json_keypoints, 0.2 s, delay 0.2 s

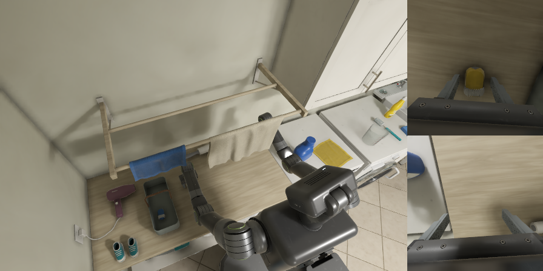R 641 -235 198, 0 0 -100, 0 100 0, 110. L 598 274 24, -1 0 -100, -6 100 0, 64. Camera -26 418 1360, 57 -23 -79, -37 -93 0
{"right": {"points": [641.4, -234.4, 318.4, 641.2, -299.6, 198.5, 641.1, -169.6, 198.2]}, "left": {"points": [598.8, 273.9, 144.3, 595.1, 315.6, 24.2, 600.1, 231.8, 24.3]}}

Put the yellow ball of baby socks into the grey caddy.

{"right": {"points": [641.3, -234.2, 318.4, 641.1, -299.5, 198.6, 641.0, -169.5, 198.3]}, "left": {"points": [597.9, 274.5, 137.1, 594.4, 316.1, 17.1, 599.3, 232.3, 17.2]}}
